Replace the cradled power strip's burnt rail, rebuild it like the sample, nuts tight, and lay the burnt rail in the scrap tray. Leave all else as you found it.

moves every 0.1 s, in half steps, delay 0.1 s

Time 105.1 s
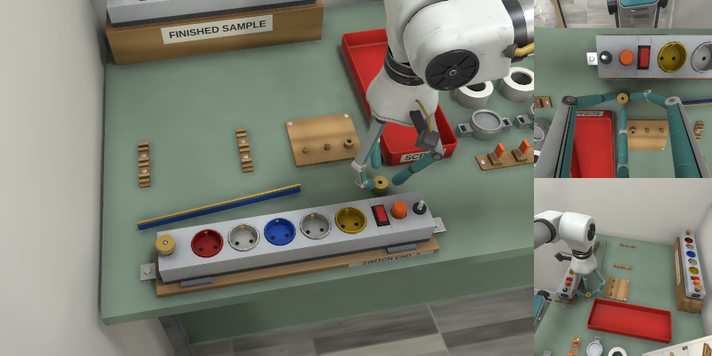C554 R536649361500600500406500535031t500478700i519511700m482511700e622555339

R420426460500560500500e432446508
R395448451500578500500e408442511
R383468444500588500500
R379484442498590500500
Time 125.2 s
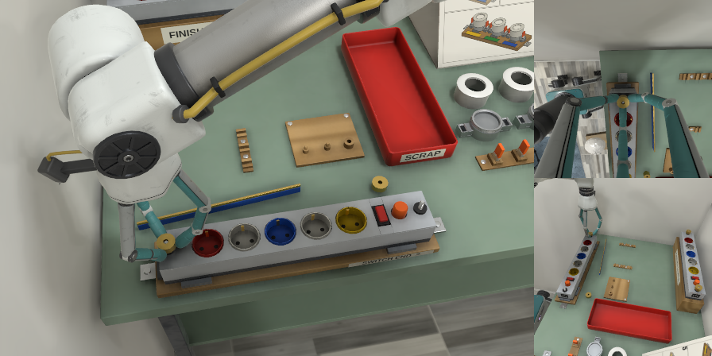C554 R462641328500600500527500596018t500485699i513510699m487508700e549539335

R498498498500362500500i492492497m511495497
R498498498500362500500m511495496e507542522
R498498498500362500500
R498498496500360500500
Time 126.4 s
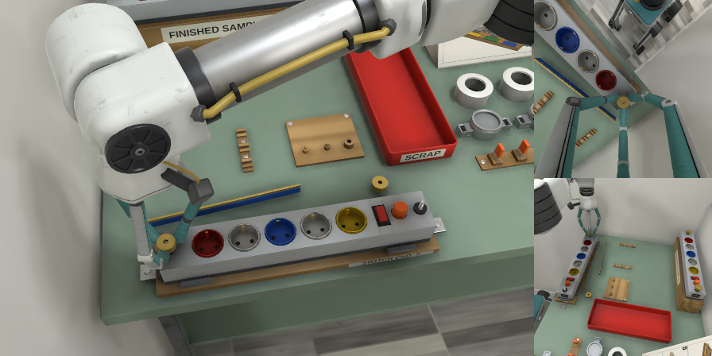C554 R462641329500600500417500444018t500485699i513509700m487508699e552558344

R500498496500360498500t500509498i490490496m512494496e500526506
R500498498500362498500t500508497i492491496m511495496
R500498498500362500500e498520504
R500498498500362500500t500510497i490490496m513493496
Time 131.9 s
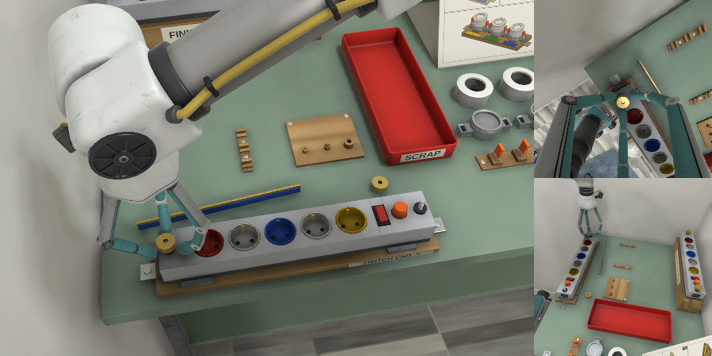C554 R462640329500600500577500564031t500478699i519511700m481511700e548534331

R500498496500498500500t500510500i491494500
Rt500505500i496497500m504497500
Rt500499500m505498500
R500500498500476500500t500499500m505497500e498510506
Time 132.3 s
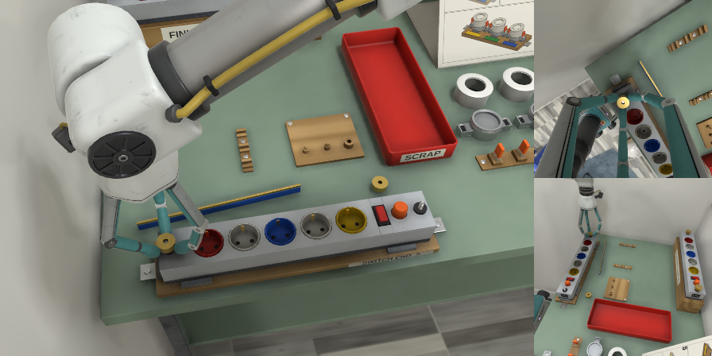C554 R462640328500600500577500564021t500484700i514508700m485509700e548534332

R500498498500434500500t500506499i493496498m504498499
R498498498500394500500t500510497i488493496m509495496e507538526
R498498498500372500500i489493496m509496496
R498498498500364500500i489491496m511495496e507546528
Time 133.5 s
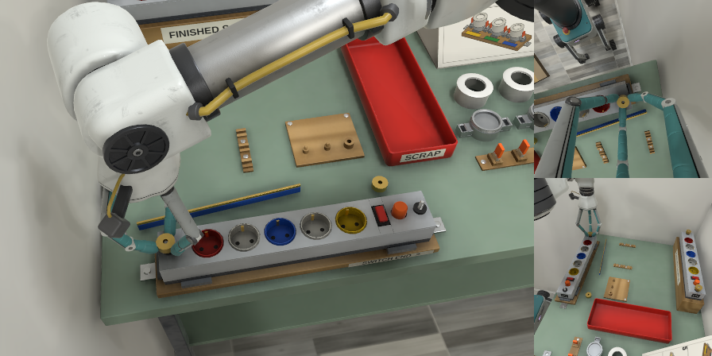C554 R462640329500600500413500550018t500485699i513509700m486507699e552551341

R500498496502362500500e499534510
R500498496502362498500
R500498496500362498500
R500498498500362498500e500530508
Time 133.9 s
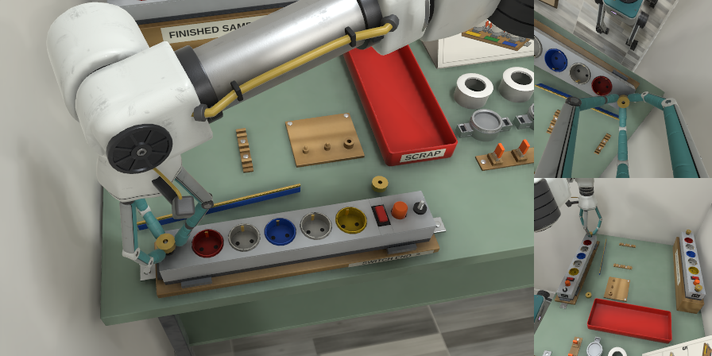C554 R462640329500600500404500471018t500485699i513509700m486507699e552556343

R500498498500360500500t500508498i489491495
R500498498500360500500e500524506
R500498498500360500500t500507498
R500498498500362500500t500508498i488490495m513496496e498520504
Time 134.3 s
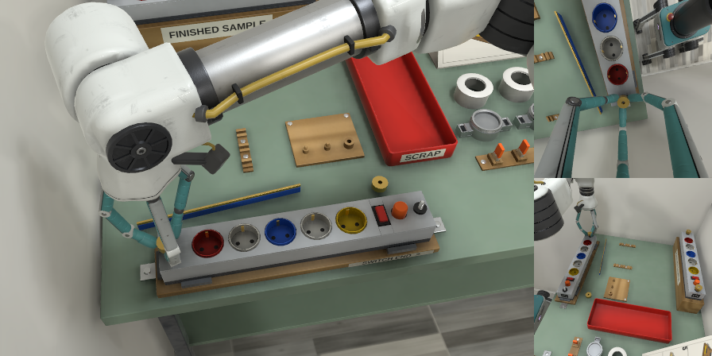C554 R462640328500600500456500410018t500485699i513509700m486507699e552561344

R500498498502362500500t500509497i487489494m514495495
R500498498502362500500t500507498i490490496m511497496
R500498498502362500500t500508498i489490496m513496496e500522504
R500498498500360500500t500510497i487489495m514495495
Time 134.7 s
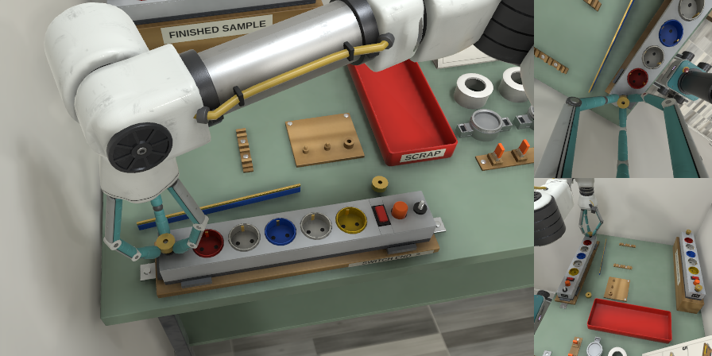C554 R462640328500600500534500406018t500485699i513509699m486508699e552564345

R500498498500360500500t500509497i488490495m513496496e498516502
R500498498500360500500t500510497i488489495m514495496
R500498498500362500500t500508497i490490495m512497496
R500498498500386500500
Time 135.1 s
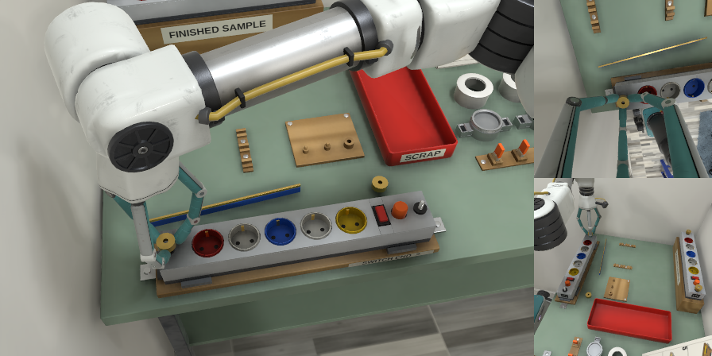C554 R462640328500600500592500461018t500485699i513509700m486507699e552567346

R500498498500430500500
R500498498502468500500i489491496
hold
hold
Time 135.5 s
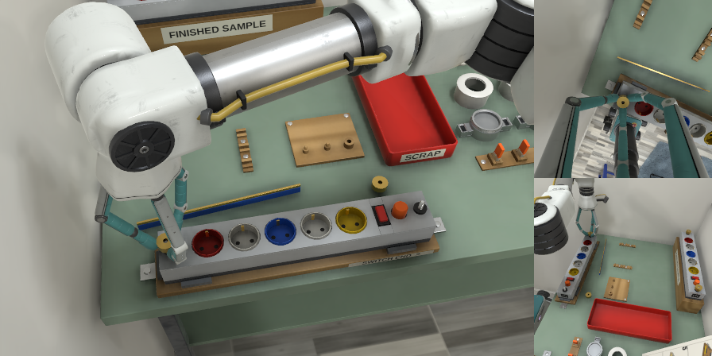C554 R462640328500600500599500510018t500485699i513508699m487508699e552570346

R498498498500500500500m510496497
Rt500507499i491494497m508497498
Rt500502499i497498499m503499499
R500498498500498500500t500499500i501500500m500501500
Rt500498500i501500500m499501500
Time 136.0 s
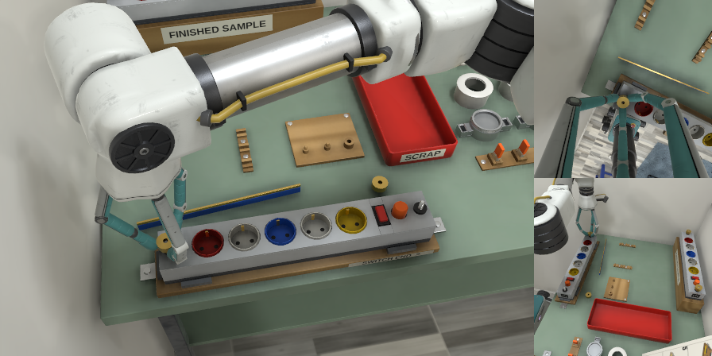C554 R462640328500600500599500511020t500484699i513509700m486508700e552570346

R500498498500508500500t500498500i502500500m499501500e502494500
R498498498500546500500t500498500i502501500m498501500e498490498
R498498498500590500500t500497500i503502500m497502500
R498498498500620500500i503502500
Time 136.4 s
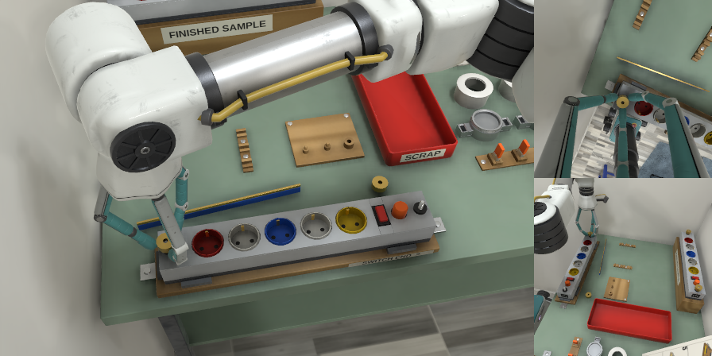C554 R462640329500600500600500504024t500482699i515510700m484509700e552569346

R498498498500632500500t500498500i503501500e502484498
R500498498500636500500
R500498496500638500500t500499500
R500500496500638500500e498480496
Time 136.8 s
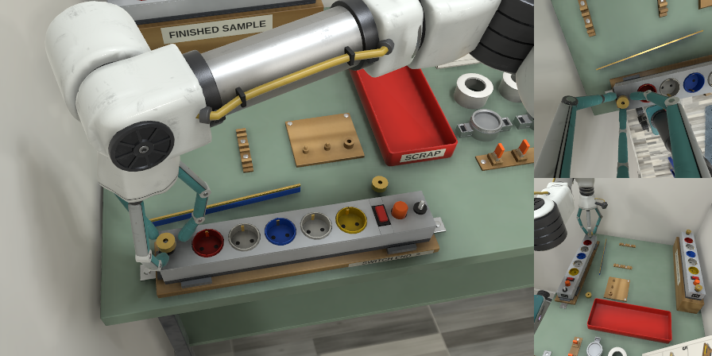C554 R462640329500600500570500429030t500479699i519511700m482510700e553566345

R498498498500638500500
R498498498500638500500
R498498498500638500500e500482496
R498498498500638500500
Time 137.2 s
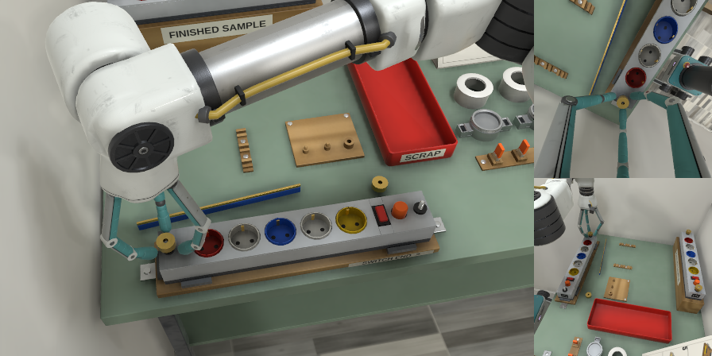C554 R462640329500600500507500400031t500478699i519511700m482510700e553563345

R500498498500638500500e500474494
R500500496500638500500
R500498496500638500500
R500498496500638500500e498474492
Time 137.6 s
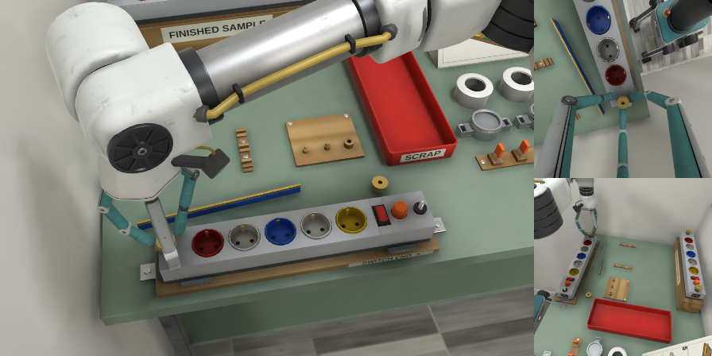C554 R462640329500600500433500426031t500478699i519511700m482510700e552559344

R498498498500638500500
R498498498500638500500e497470490
R498500498500638500500
R500498498500638500500e495470488
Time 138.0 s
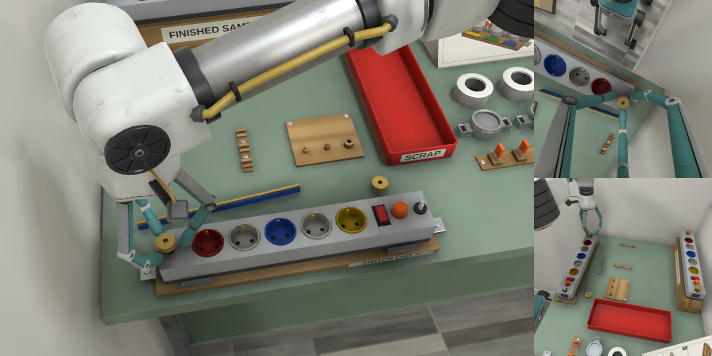C554 R462640328500600500400500498031t500478699i519511700m482510700e552554342

R500498498500630500500
R500496498500592500500
R498498498500550500500
hold
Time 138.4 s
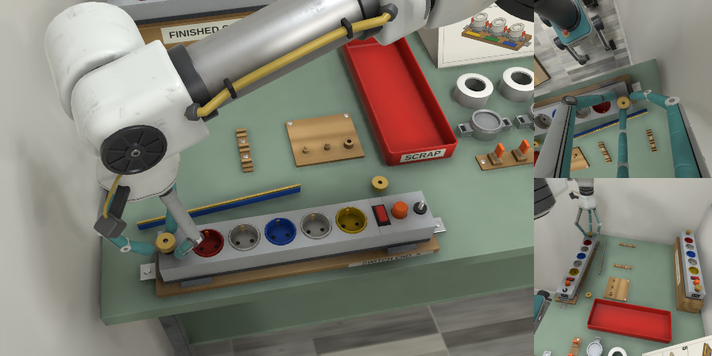C554 R462640328500600500424500566031t500478699i519511700m482510700e551549341

hold
hold
hold
R500498498500498500500t500505500i495497500m505497500
Rt500510500
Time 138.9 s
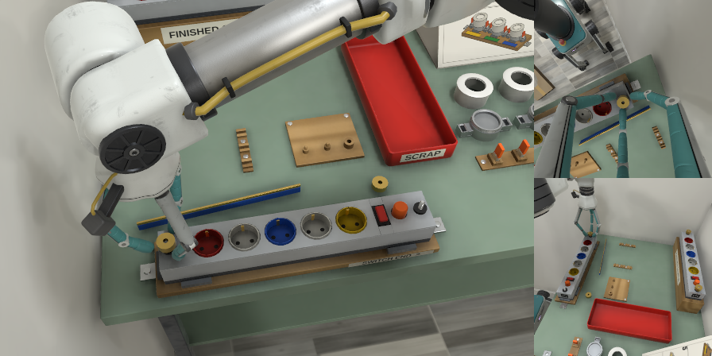C554 R462640329500600500430500571031t500478699i519511700m482510700e551549340

Rt500505500i495497500m505497500
R498500496500494500500i495497500m501500500
R498500498500456500500t500503499i495497498m505497498e502508504
R498500498500414500500t500508497i491494496m510495496
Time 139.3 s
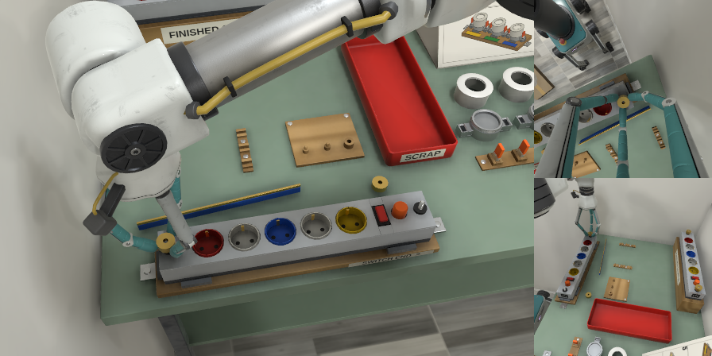C554 R462640329500600500429500571021t500484700i515509700m485508700e551549341

R500498498500382500500t500509497i491494496m512494496
R500498498500370500500i491493496m512495496e507534514
R500498498500366500500
R498498496500366500500e500526508
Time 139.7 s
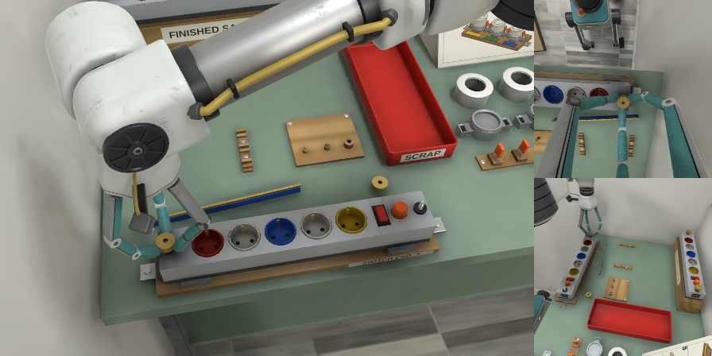C554 R462640329500600500401500510018t500485699i513509700m486507699e552554343

R498498496502364500500
R498498496500364500500
R500498496500364500500e500530508
R500498498500364500500
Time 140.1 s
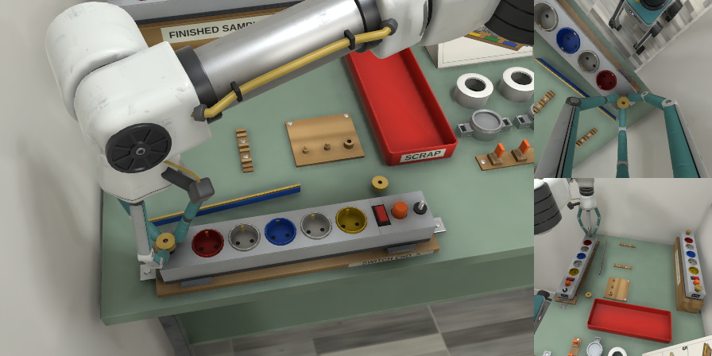C554 R462640329500600500417500444018t500485699i513509699m486507699e552558344

R500498498502364500500t500508498i491492496m512496496
R500498498502364500500e498522504
R500498498500364500500t500508498i490491496m514495496
R500498498500364498500t500509497m514495495
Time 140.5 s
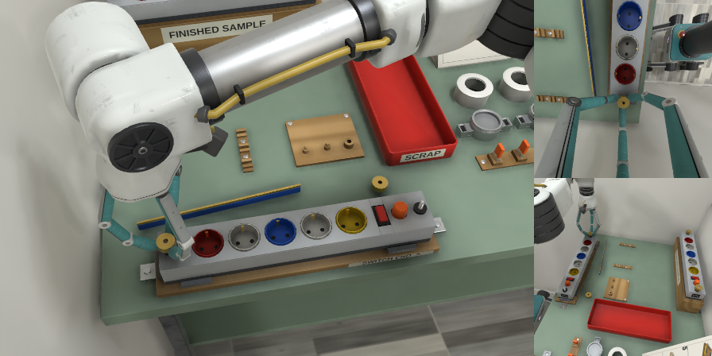C554 R462640329500600500492500400018t500485699i513509699m486507700e553563345

R500498498500364500500t500510497i489490495m515494495e498522504
R500498498502364500500i488489494m516493494
R500498498502366500500i488489495
R500498498500366500500t500511497i487490495e498516502
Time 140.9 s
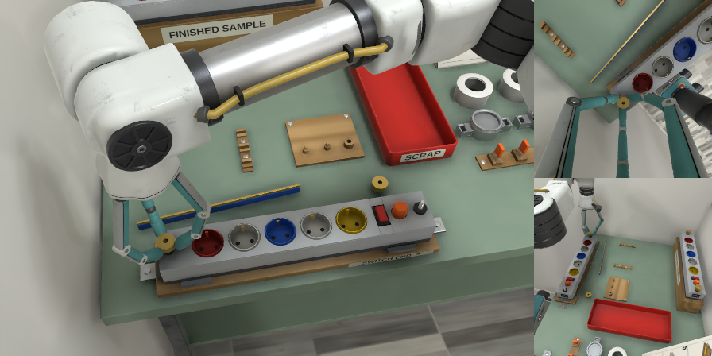C554 R462640329500600500566500424018t500485699i514507699m487507699e552567346

R500498498500364500500i487491495
R500496498500368500500
R500494498500392500500
R500490498500424500500
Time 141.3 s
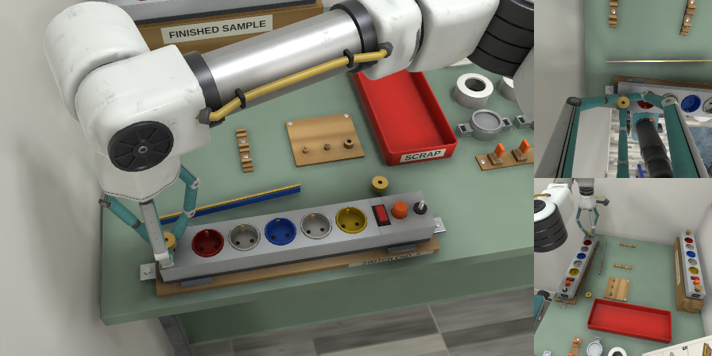C554 R462640328500600500599500483018t500485699i514507699m487507699e552569346

R500490498502458500500t500511496i486492494m513493495
R498492498502480500500
hold
hold
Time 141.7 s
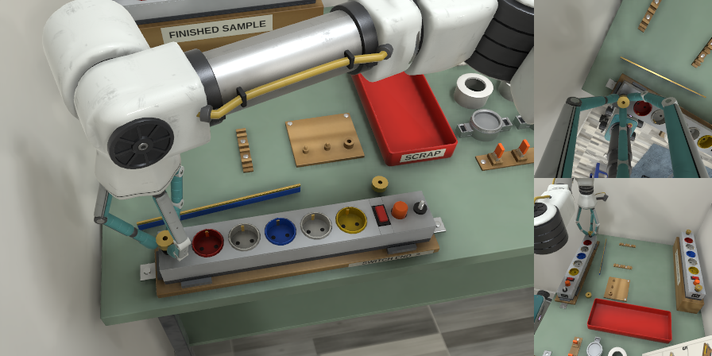C554 R462639328500600500598500518018t500486699i514508699m487507699e552570346

R500498498
hold
R500492498t500513496i483490493m516491494e498490498
R500478498i482490493
R496462508500514500500m517490494
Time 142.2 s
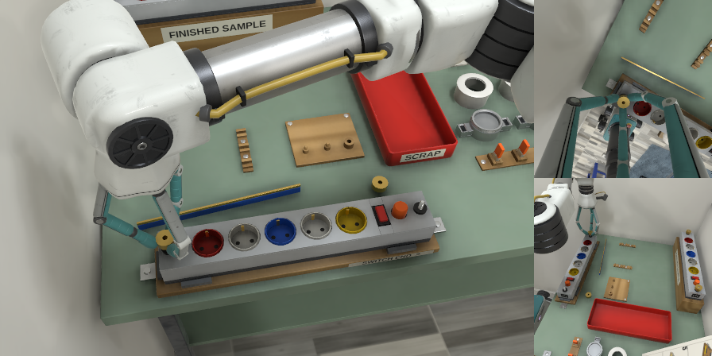C554 R462638328500600500598500518018t500486699i514508699m487507699e552569346

R493448524500536500500i482489493
R488458545500568500500t500511496i485490494m514492494
R485486563500596500500t500509497i487492495m512494495e496488496
R484518577500616500500e490498497
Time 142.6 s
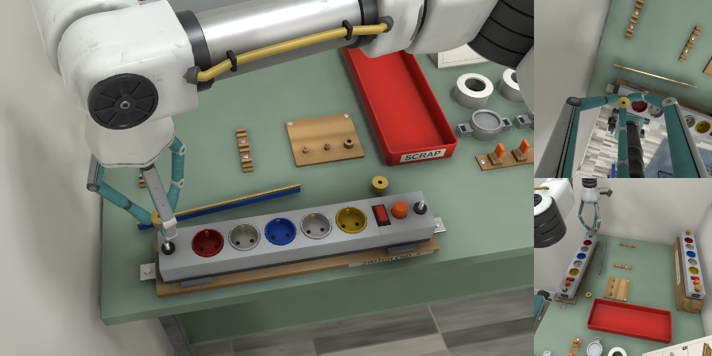C554 R461631334500600500600500493018t500486699i514508699m487507699e552565345

R483542587500624500500m511494496e488512499
R483560589500628500500t500510497i485491495m513492495e484526499
R481576589502630500500t500512496i484490494m515491494e482540499
R482582581502620500500t500513496i482489493m517490494e478542497
